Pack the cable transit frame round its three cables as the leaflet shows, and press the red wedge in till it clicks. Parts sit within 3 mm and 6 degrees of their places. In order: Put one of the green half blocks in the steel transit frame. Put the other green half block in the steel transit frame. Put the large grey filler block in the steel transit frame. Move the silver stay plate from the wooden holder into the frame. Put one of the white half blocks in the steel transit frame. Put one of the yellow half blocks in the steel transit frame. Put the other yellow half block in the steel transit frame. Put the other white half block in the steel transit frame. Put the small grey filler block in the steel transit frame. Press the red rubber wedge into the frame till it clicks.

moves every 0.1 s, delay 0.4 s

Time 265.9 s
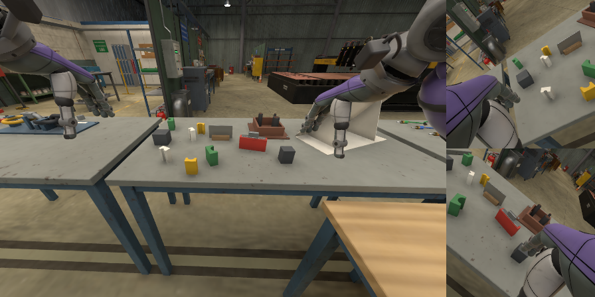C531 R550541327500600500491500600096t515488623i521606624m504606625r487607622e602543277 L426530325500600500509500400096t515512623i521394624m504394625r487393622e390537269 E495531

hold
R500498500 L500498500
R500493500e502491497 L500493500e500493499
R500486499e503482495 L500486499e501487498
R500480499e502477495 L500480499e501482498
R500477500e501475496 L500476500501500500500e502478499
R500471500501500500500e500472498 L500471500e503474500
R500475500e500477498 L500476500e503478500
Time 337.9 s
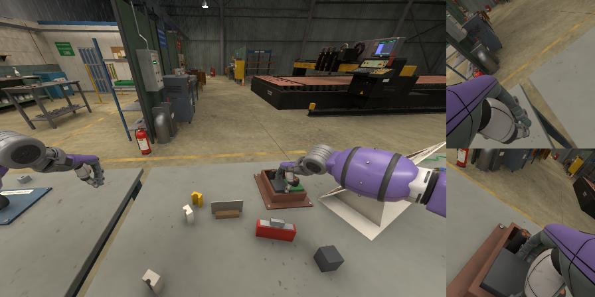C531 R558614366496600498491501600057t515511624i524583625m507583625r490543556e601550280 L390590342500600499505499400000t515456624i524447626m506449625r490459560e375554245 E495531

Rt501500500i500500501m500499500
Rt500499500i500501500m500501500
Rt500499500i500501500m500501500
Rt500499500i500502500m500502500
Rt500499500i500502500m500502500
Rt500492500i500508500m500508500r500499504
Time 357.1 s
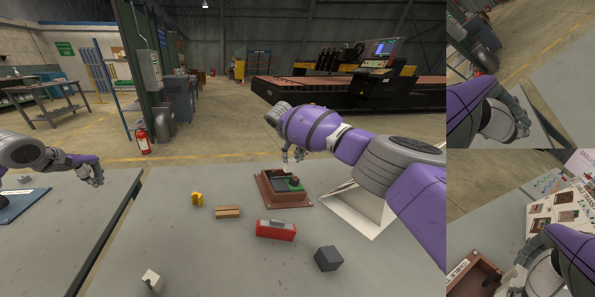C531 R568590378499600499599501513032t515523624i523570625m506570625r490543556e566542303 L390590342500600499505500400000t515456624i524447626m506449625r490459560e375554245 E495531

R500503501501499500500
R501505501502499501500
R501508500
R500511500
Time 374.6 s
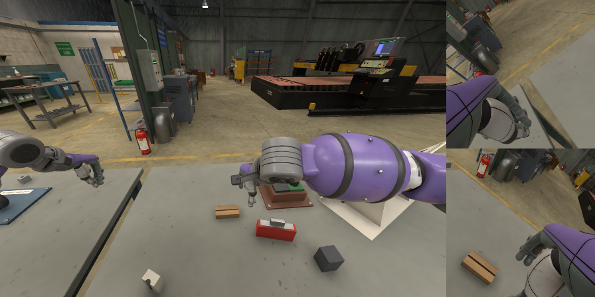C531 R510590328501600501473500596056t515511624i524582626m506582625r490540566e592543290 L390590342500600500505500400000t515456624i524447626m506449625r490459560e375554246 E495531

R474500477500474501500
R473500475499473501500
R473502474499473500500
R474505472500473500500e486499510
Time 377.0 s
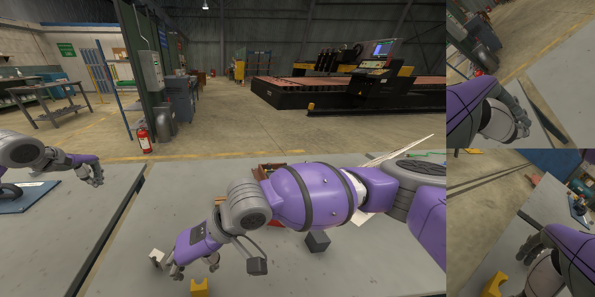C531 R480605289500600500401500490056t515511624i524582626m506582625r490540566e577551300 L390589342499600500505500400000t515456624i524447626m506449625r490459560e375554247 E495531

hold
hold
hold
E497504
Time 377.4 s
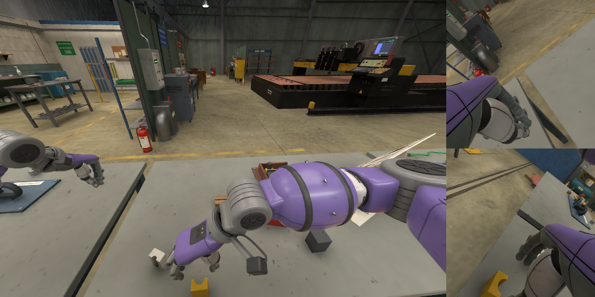C531 R480605289500600500401500490056t515511624i524582626m506582625r490540566e578551298 L390589341500600500505500400000t515456624i524447626m506449625r490459560e375554245 E495531

E483523
E463550
E448570
E448570
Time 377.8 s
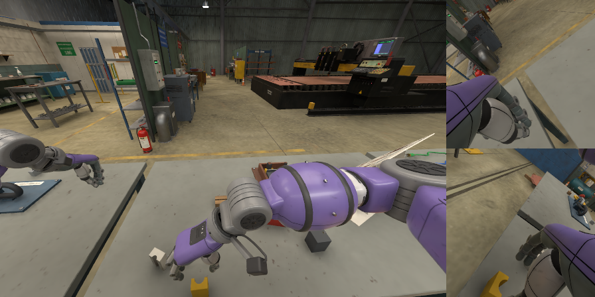C531 R480605289500600500401500490056t515511624i524582626m506582625r490540566e578551298 L390589341500600499505500400000t515456624i524447626m506449625r490459560e375554245 E495531

E464548
hold
hold
hold
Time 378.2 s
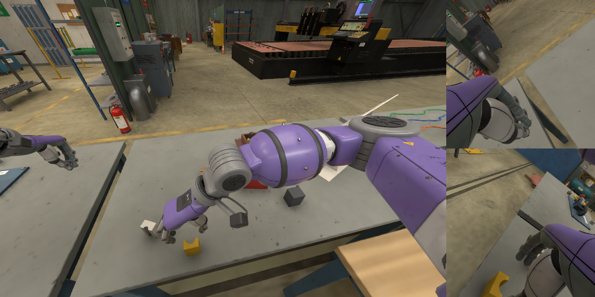C545 R469600286500600500404500472056t515511624i524582626m506582625r490540566e564546313 L371584322500600499523500403000t515456624i524447626m506449625r490459560e374549225 E485545

hold
hold
hold
R503513496
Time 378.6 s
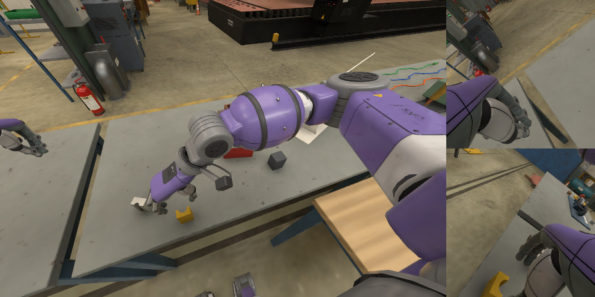C550 R466598285500600500406500466056t515511624i524582626m506582625r490540566e558544318 L365583315500600499529500404000t515456624i524447626m506449625r490459560e375547218 E481550

R505524493
R504525495
R501519499
R500512500
R500508500
hold
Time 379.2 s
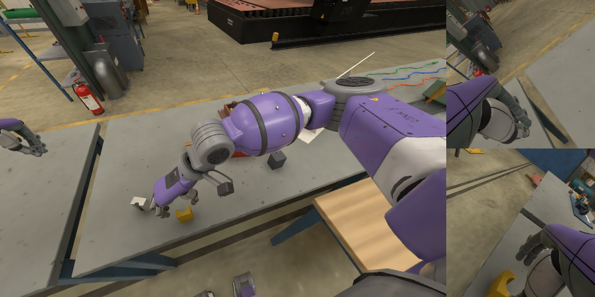C550 R467605284500600500406500465056t515511624i524582626m506582625r490540566e559549317 L365583315500600499529500404000t515456624i524447626m506449625r490459560e375547218 E481550

hold
hold
Rt500504500i500495500m500495500
hold
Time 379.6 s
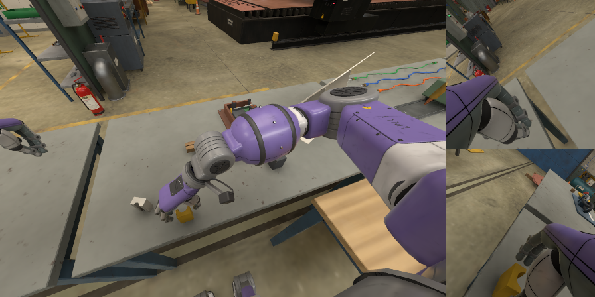C550 R467610284500600500406500466056t515511624i524582626m506582625r490540566e559551317 L365583315500600499529500404000t515456624i524447626m506449625r490459560e375547218 E481550

Rt500504500i500495500m500495500
Rt500504500i500495500m500495500
Rt500504500i500494500m500495500
Rt500504500i500494500m500495500
Rt500504500i500494500m500495500
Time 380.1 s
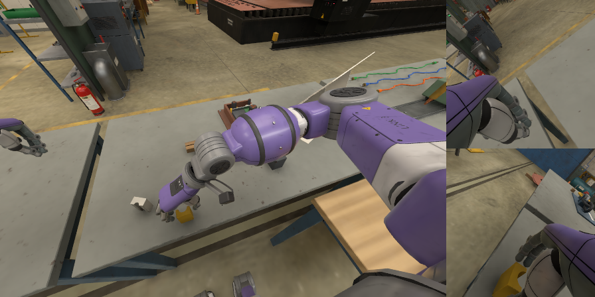C550 R467610284500600500406500466048t515515624i524578626m506578625r490540566e559551317 L365583315500600499529500404000t515456624i524447626m506449625r490459560e375547218 E481550

Rt500504500i500494500m500495500
Rt500501500i500498500m500499500
Rt501514497i499493498m500495498r500500499
Rt502527493i498487496m499489496r500500497
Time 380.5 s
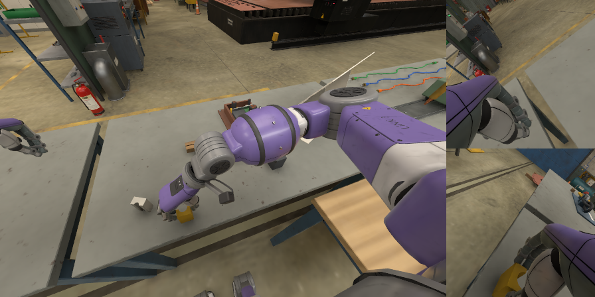C550 R467610284500600500406500466038t515519625i524572626m506572625r490540566e559551317 L365583315500600499529500404000t515456624i524447626m506449625r490459560e375547218 E481550

Rt503536487i498482494m499484493
R500496500t503534488r500500497
R500489500t504535488i498481494m500483494r500500497
R498479504500506500500
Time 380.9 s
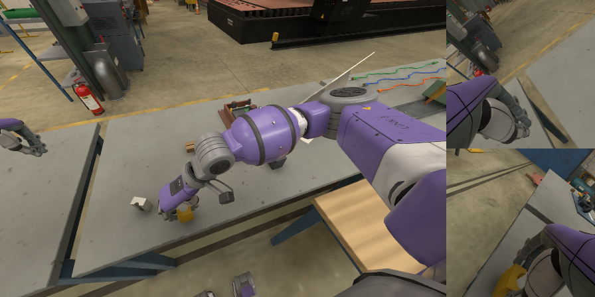C550 R467610284500600500406500466035t515520624i524570626m506570625r490540565e559551317 L365583315500600499529500404000t515456624i524447626m506449625r490459560e375547218 E481550

R495468510500517500500r500501497
R493463520500525500500
R492463532500528500500e500480504
R497470538500528500500r500501498
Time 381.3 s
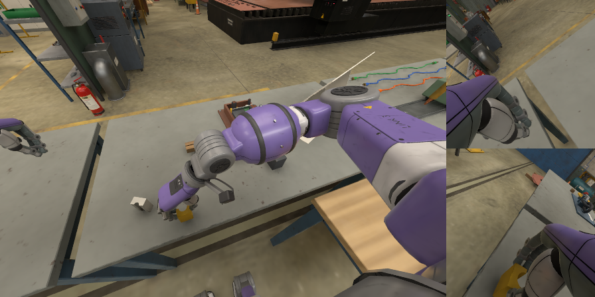C550 R467606284500600500406500467032t515522624i524569625m507570625r490540561e560549317 L365583315500600499529500404000t515456624i524447626m506449625r490459560e375547218 E481550

R505475539500529500500
R513482538500528500500
R519487537501528500500r500501498
R522492535500529500500
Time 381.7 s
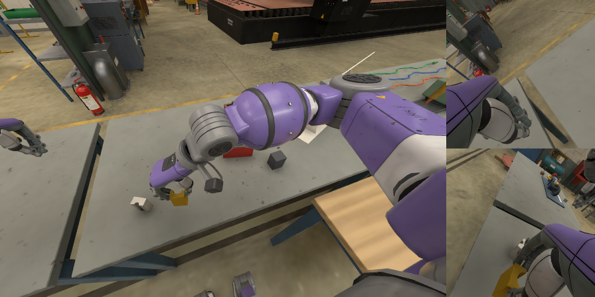C550 R464591295500600500400500503032t515522624i524569625m507569625r490541559e560542318 L366583315500600499529500404000t515456624i524447626m506449625r490459560e375547218 E481550

R523496532500528499500e515495496
R525498531500528499500e514495495
R527499529501529500500e513497495
R528500527501529500500
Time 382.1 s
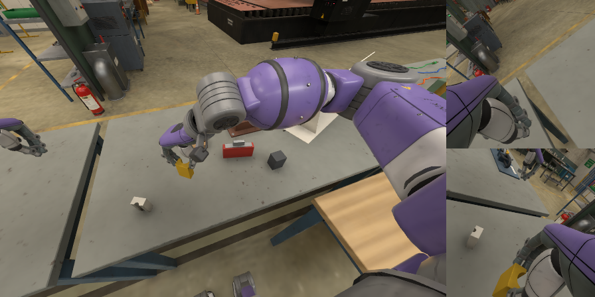C550 R470583311499600500411500545032t515522624i524569625m507569625r490543556e567539317 L365583315500600500529500404000t515456624i524447626m506449625r490459560e375547218 E481550

R528501525500528499500
R527500525500528499500
R526500525500528499500
R526500527500529499500
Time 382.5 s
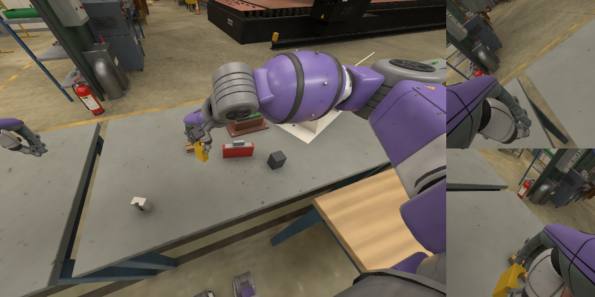C550 R482583325499600500439500579032t515522624i524569625m507569625r490543555e573538314 L365583314500600499529499404000t515456624i524447626m506449625r490459560e375547218 E481550

R524500529500529500500e500498500
R523500532501529500500e496497502
R522500534501528499500t505535487e491498504
R520501534500528499500e489501505
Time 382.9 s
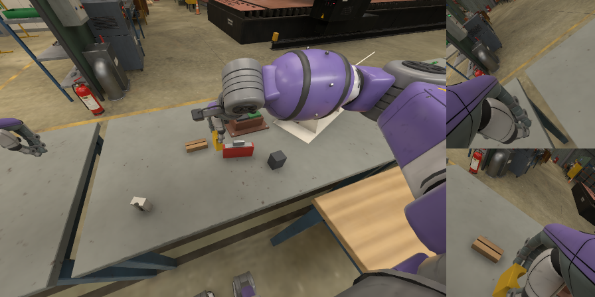C550 R494583336500600500477500597032t515522624i524569625m507569625r490543555e576538313 L366583315500600500529500404000t515456624i524447626m506449625r490459560e375547218 E481550

R519499535500528500500e487500505
R520500536500528499500e485499506
R520500536501529499500
R519500536501529500500
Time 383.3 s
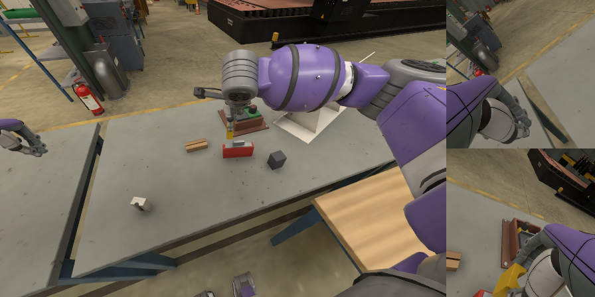C550 R504583350500600500521500598032t515522624i524569625m507569625r490543555e573538315 L366583315500600499529499404000t515456624i524447626m506449625r490459560e375547218 E481550

R519500535500528500500
R519500535500528500500
R519500536501528499500
R517500533501525499500
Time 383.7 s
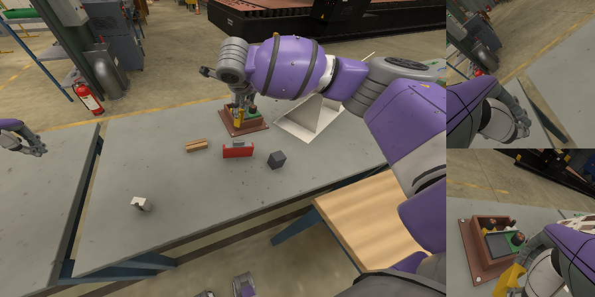C550 R512583366500600500560500580032t516522624i524569625m507569625r490543555e566538317 L366583315500600499529500404000t515456624i524447626m506449625r490459560e375547218 E481550

R513500525501519500500
R508500516501513500500
hold
hold
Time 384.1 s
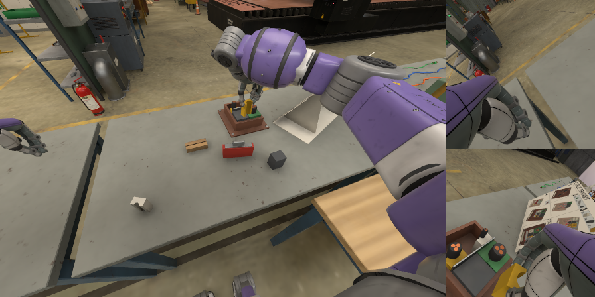C550 R521583381500600499588500547032t516522624i524569625m507569625r490543555e553538320 L365583315500600499529500404000t515456624i524447626m506449625r490459560e375547218 E481550

R500500500
hold
B504502500
B515506500
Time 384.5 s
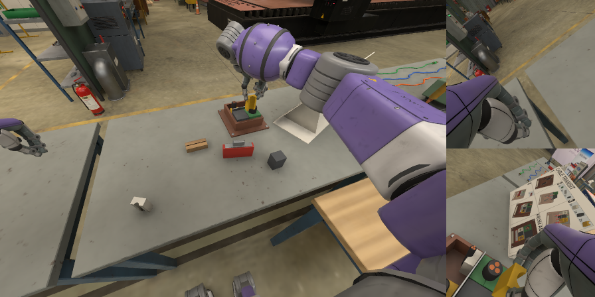C550 R524583387500600500595500533032t516522624i524569625m507569625r490543555e548537321 L366583315500600499529500404000t515456624i524447626m506449625r490459560e375547218 E481550

B530512499
B542516499
B546518499
B541516499
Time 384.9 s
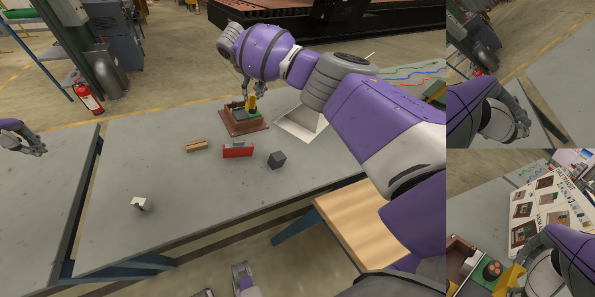C550 R524583387500600500594500533032t516522624i524569625m507569625r490543555e547537322 L365582315500600500529500404000t515456624i524447626m506449625r490459560e373547220 E481550

B530512499
B515506500
hold
hold
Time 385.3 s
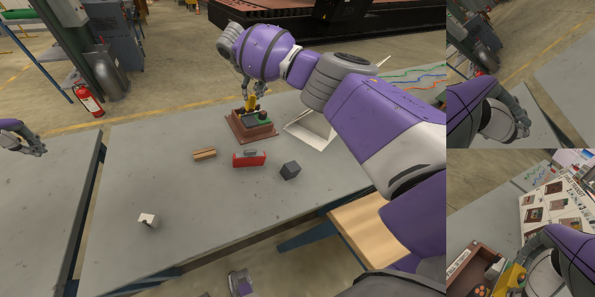C550 R524583387500600500594500533032t516522624i524569625m507569625r490543555e548537321 L366583314500600499529499404000t515456624i524447626m506449625r490459560e374547219 E481550

hold
hold
hold
hold
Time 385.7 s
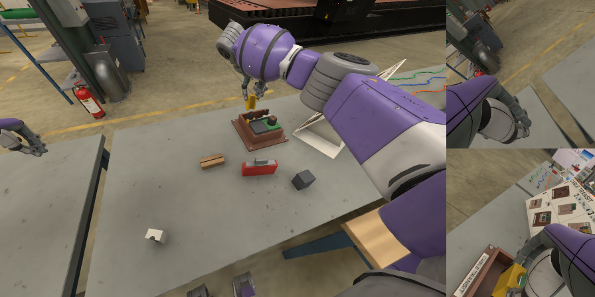C550 R524583387500600500594500533032t516522624i524569625m507569625r490543555e549537320 L366583315500600499529499404000t515456624i524447626m506449625r490459560e375547218 E481550

hold
hold
hold
R500502500500500501500
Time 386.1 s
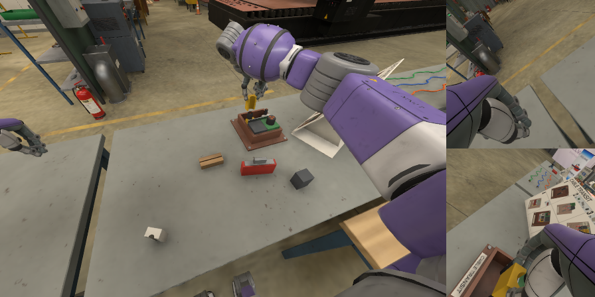C550 R524583387500600500594500533032t516522624i524569625m507569625r490543555e549537321 L366583315500600499529499404000t515456624i524447626m506449625r490459560e375547218 E481550

R500504500500500502500
R500508500
R500512500
R499515500
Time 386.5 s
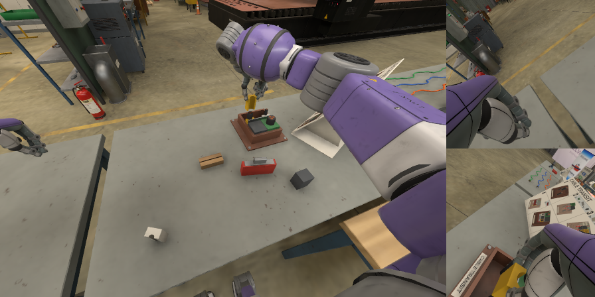C550 R524583387500600500594500533032t516522624i524569625m507569625r490543555e549538321 L366583315500600499529500404000t515456624i524447626m506449625r490459560e375547218 E481550

R500517500
R500519500
R500519500
R500519499
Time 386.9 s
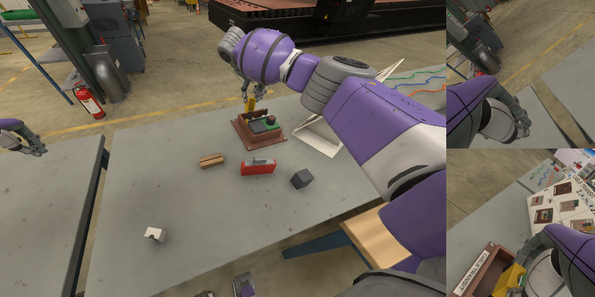C550 R524587387498600500594502533032t516522624i524569625m507569625r490543555e549540320 L365583315500600499529500404000t515456624i524447626m506449625r490459560e375547218 E481550

R500519499
R500518499
R500518499
R500518500
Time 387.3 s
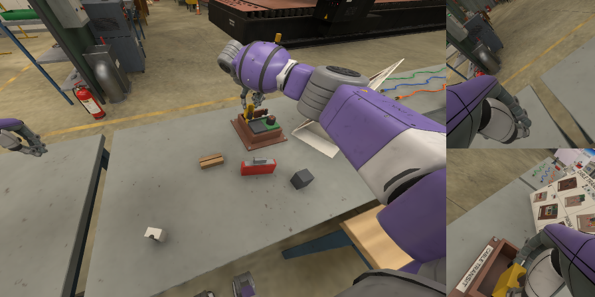C550 R524596387498600500594502533032t516522624i524569625m507569625r490543555e548544320 L365583315500600499529500404000t515456624i524447626m506449625r490459560e375547218 E481550

R501518499
R500511499
hold
hold
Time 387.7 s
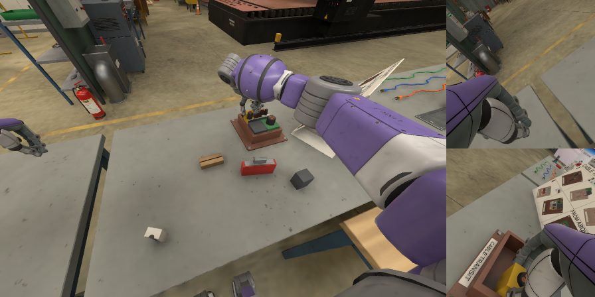C550 R524604387498600500594502533032t516522624i524569625m507569625r490543555e547548319 L365583315500600499529500404000t515456624i524447626m506449625r490459560e375547218 E481550

hold
Rt502518496i498490498m499491497 Lt500499500i500499500m500499500r500500501
Rt500499500i500499500m500499500 Lt499513501i501488501m501487501r500501503
Ri500501500m500501500 Lt500523501i501478501m501473501r500501505
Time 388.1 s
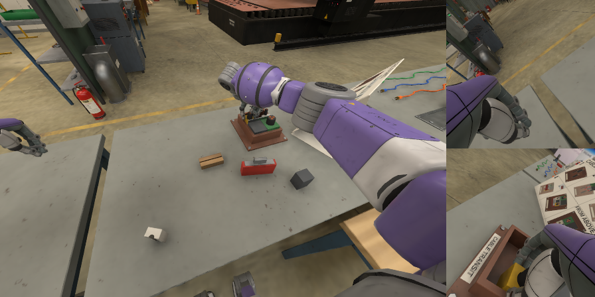C550 R524607387498600500594502533032t516522624i524569625m507569625r490543555e547550319 L365583315500600499529500404000t515456624i524447626m506449625r490459560e375547218 E481550

Rt500499500i500501500m500501500 Lt500529500i500477500m500472500r500501505
R500500500t500499500i500502500m500502500 Lt500522499i499482499
Rt500498500i500502500m500502500 Li499490499
Rt500495500i500507500m500507500r500499504
Rt499496500i499505500m499505500r500499505
Rt499498500m499503500r500499505
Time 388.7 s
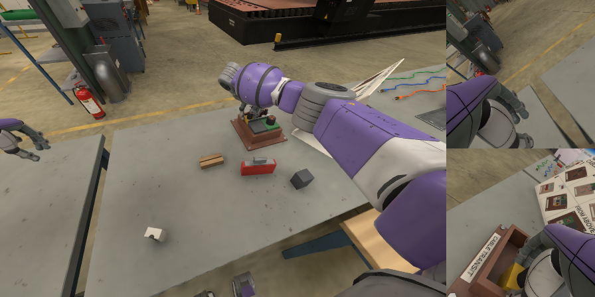C550 R524608386498600500594502533037t516519624i525572626m507572625r490543555e547550319 L365583315500600499529500404042t515480625i524425626m506422626r490460565e375547218 E481550

Rr500499506
R500493500t500501500r500499505 L505501497500504500500
R500479500t500501500r500499504e504487502 L514502493500510500500
R501465499500497500500e512481503 L524502488500516500500
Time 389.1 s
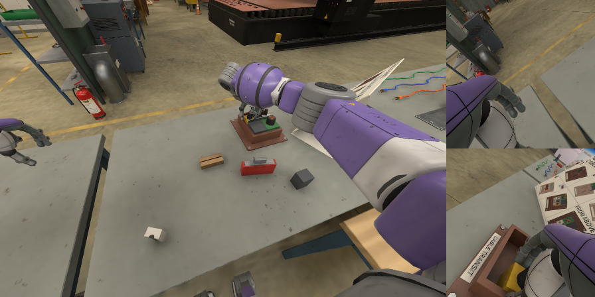C550 R524608386498600500594502533047t516515624i524578626m507578625r490542559e547550319 L366583315500600499529500404055t515488624i524418626m506418625r490460566e375547218 E481550

R502454498500490500500e522477501 L533504484500522500500
R507452492499482500500r500500501 L538505482500525500500
R515454484500477500500 L539504481500526499500
R523465474500475500500 L540506480499526499500
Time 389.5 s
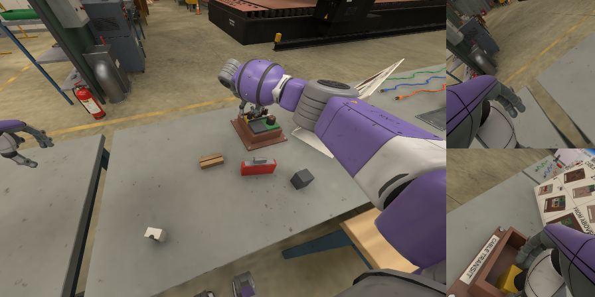C550 R524601386498600500594502534047t515516624i524578626m506578625r490541565e550545320 L370583313499600500519500402056t515488624i524418626m506418625r490460566e375546214 E481550

R529477466499474500500 L540505481500526499500
R533489461499474500500 L540504481500526499500
R535497459499474500500 L540504481500527500500
R535500459499474500500 L539505480499527500500
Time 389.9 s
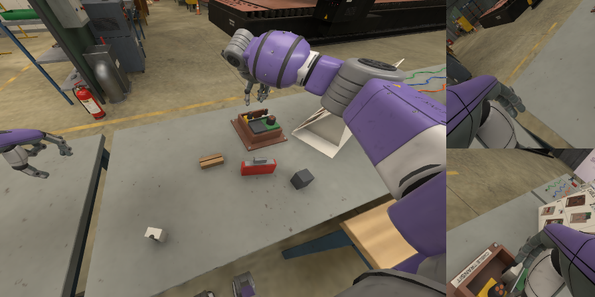C550 R528581381499600500581501559046t515516624i524578626m506578625r490540566e570537316 L386585305499600500482500402056t515488624i524418626m506418625r490460566e374544207 E481550

R534501460499475500500 L538505481499526499500
R536501459499474500500 L540505481499526499500
R537500459499474501500 L541505481500527499500
R538500460499473501500 L540505481500527500500
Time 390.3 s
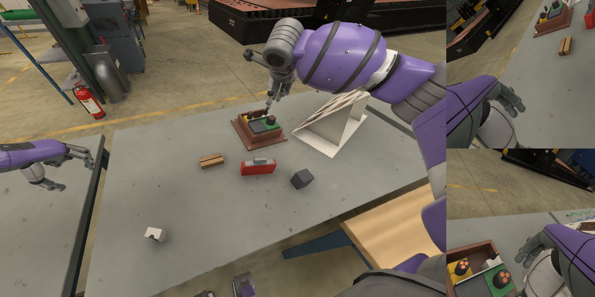C550 R543577364499600500552500585046t515516624i524578626m506578625r490540566e596536299 L403587296499600501445500416056t515488624i524418626m506418625r490460566e374544205 E481550

R538501463500473500500e527486424 L538505481499525500500
R539501463500474500500e518489424 L538505481499526500500
R537500462499475501500e508490431 L538506482499526499500
R535501459499475501500e501491434 L538508483500526499500e506515524
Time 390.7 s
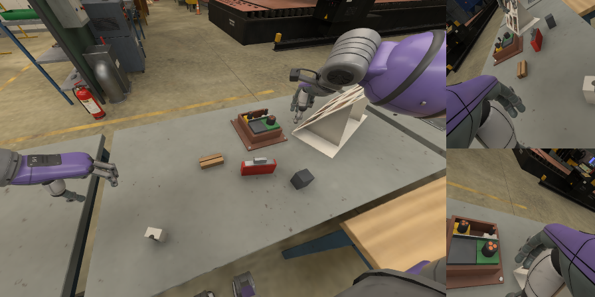C550 R558577347500600500515501599046t515516624i524578626m506578625r490540566e616530270 L421589288499600501417500445056t515488624i524418626m506418625r490460566e375548209 E481550

R533504456500475501500e496495438 L538510483500526500500
R530509458500475501500e493502449 L531511485500523500500
R529517462500475500500e492509461 L522514489499518500500
R524523470500478500500e494514475 L513512493499512500500
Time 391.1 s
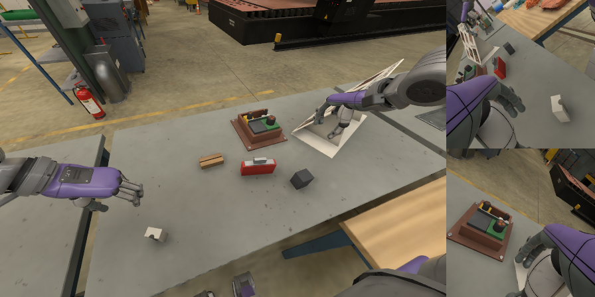C550 R575577330501600499476501597046t515516624i524578626m506578625r490540566e620525239 L438592280500600500402500481056t515488624i524418626m506418625r490460566e377555218 E481550

R516526481500482501500 L506506497
R507521492499488500500
R502511498
R501503500499499500500
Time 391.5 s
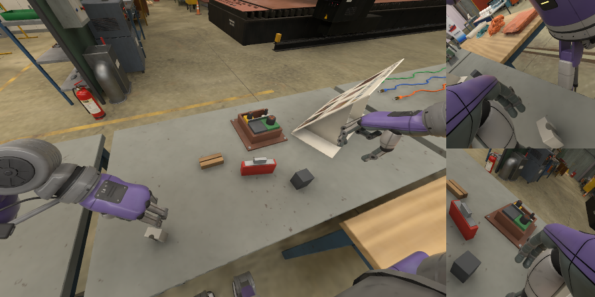C550 R587582312501600500442500581046t515516624i524578626m506578625r490540566e617528220 L450597274500600500401500513056t515488624i524418626m506418625r490460566e380561226 E481550

hold
R500500500500500500500
L499506496
L498518490500499500500
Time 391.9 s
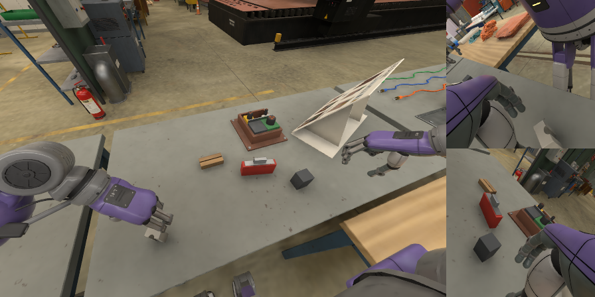C550 R590589308500600500430500572046t515516624i524578626m506578625r490540566e617531221 L451598274500600500401500515056t515488624i524418626m506418625r490460566e381561226 E481550

L498523489
L499521494
L499515499
L500509500
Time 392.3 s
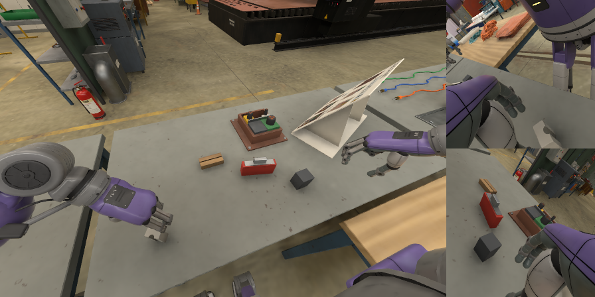C550 R590589308500600500430500572046t515516624i524578626m506578625r490540566e617531221 L451600272500600500401500515056t515488624i524418626m506418625r490460566e380562223 E481550

L500505500
hold
hold
hold
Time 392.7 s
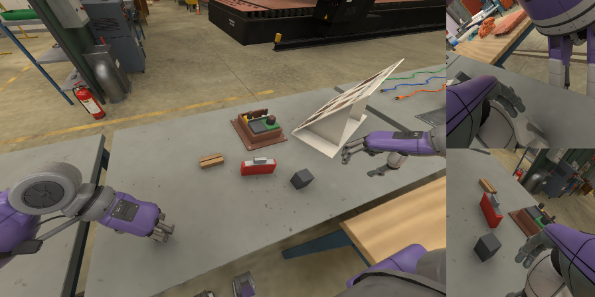C550 R590589308500600500430500572046t515516624i524578626m506578625r490540566e617531221 L450608270500600500401500514056t515488624i524418626m506418625r490460566e381564220 E481550

Lt500494500i500505500m500505500
hold
Lt500494500i500505500m500505500
Lt500496500i500505500m500505500
Lt500496500i500506500m500505500
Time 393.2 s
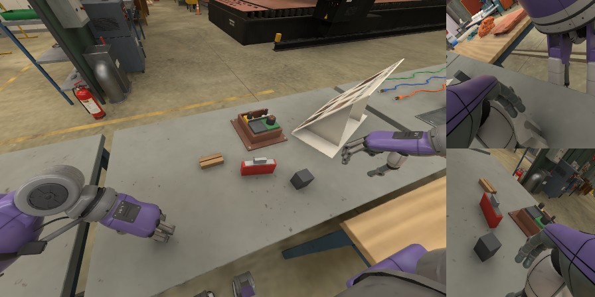C550 R590589308500600500430500572046t515516624i524578626m506578625r490540566e617531221 L450609270500600500401500514054t515487624i524419626m506419625r490460566e381564220 E481550

Li500506500m500505500
Lt500496500i500506500m500505500
Lt500501500i500501500m500502500
Lt501487497i499506498m500505498r500500499
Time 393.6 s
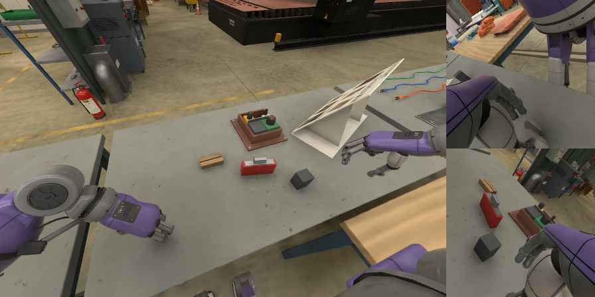C550 R590589308500600500430500572046t515516624i524578626m506578625r490540566e617531221 L450609270500600500401500514040t515481624i524426626m506426625r490460566e381564220 E481550

Lt502474493i499512497m500511496r500500497
Lt503464488i498518495m500516494
Lt503467489r500500497
L500496500t503466488i498519494m499518493r500500497
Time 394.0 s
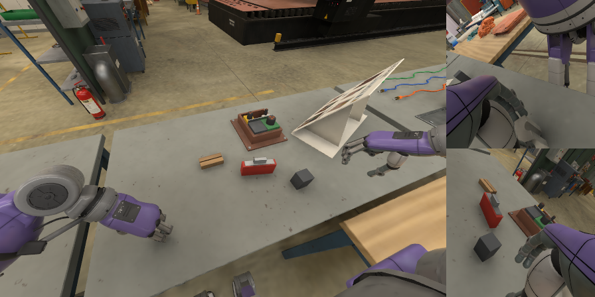C550 R590589308500600500430500572046t515516624i524578626m506578625r490540566e617531221 L450609270500600500401500514036t515480624i523429626m506429625r490460566e381564220 E481550

L500489500
L500487500i498519495r500500497
L500493500
Lt504466488i498518495m499517494r500499497
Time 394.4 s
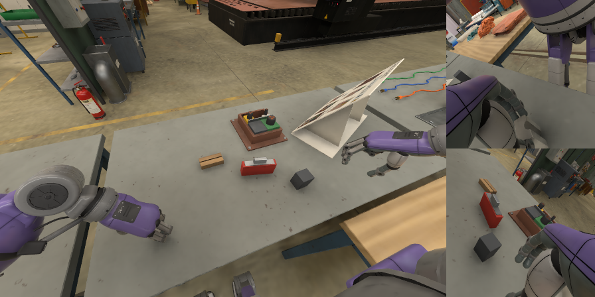C550 R590589308500600500430500572046t515516624i524578626m506578625r490540566e617531221 L450609270500600500401500514032t515477624i524430625m507429625r490460562e381564220 E481550

hold
hold
Lr500499498 B500499497
B501494486
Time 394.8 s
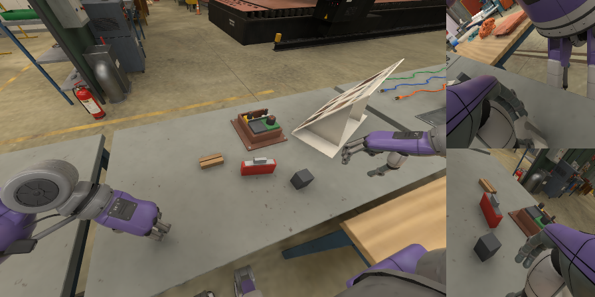C550 R590589308500600500430500572046t515516624i524578626m506578625r490540566e617531221 L450605270500600500401500514032t515477624i524430625m506430625r490459559e380563221 E481550

B503488472
B504483458
R502501502 B505478446
B505474437
